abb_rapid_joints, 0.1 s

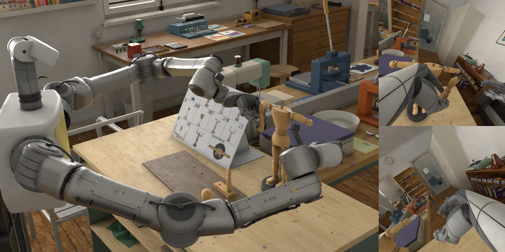R joints 64 44 -43 51 -63 36 -157, 872 -155 281, 14 91 -39, 99 -15 0, 39, tips 14 23 134, 26 78 136, 7 78 135, -11 43 71. L joints 79 54 -59 95 -125 52 -67, 749 43 294, 32 -74 -60, -90 -43 5, 6, tips 16 -34 134, 17 -64 135, 7 -49 68, -11 -46 61. Torso joints 684. Base. Camera 328 -1374 939, 12 91 -40, 99 -15 -5
T_ROB_R: MoveAbsJ [64.1,43.8,-43.4,51.2,-63.5,36.1,-157.2], vmax, fine, tool0;
T_ROB_R: g_MoveTo 38.6;
T_ROB_R: Set_thumb [14.0,23.0,134.2];
T_ROB_R: Set_index [25.7,77.8,135.6];
T_ROB_R: Set_middle [6.6,77.8,135.2];
T_ROB_R: Set_ring [-10.7,43.4,71.4];
T_ROB_L: MoveAbsJ [79.4,53.9,-59.2,94.6,-125.4,52.5,-67.2], vmax, fine, tool0;
T_ROB_L: g_MoveTo 5.9;
T_ROB_L: Set_thumb [15.9,-34.1,133.8];
T_ROB_L: Set_index [17.0,-63.7,135.1];
T_ROB_L: Set_middle [7.1,-48.7,67.6];
T_ROB_L: Set_ring [-10.9,-46.4,60.5];
Set_torso [684.0];
Set_base [0.0,0.0,0.0];

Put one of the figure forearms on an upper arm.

T_ROB_R: MoveAbsJ [64.1,43.7,-43.4,51.1,-63.4,36.2,-157.3], vmax, fine, tool0;
T_ROB_R: Set_thumb [14.4,23.0,134.3];
T_ROB_R: Set_index [25.8,78.6,135.0];
T_ROB_R: Set_ring [-10.7,43.6,71.4];
T_ROB_L: MoveAbsJ [83.8,49.2,-59.2,84.1,-120.7,52.5,-73.2], vmax, fine, tool0;
T_ROB_L: g_MoveTo 0.0;
T_ROB_L: Set_thumb [16.6,-46.4,130.2];
T_ROB_L: Set_index [18.8,-52.4,131.4];
T_ROB_L: Set_middle [7.1,-48.7,67.5];
T_ROB_L: Set_ring [-10.9,-46.5,60.6];
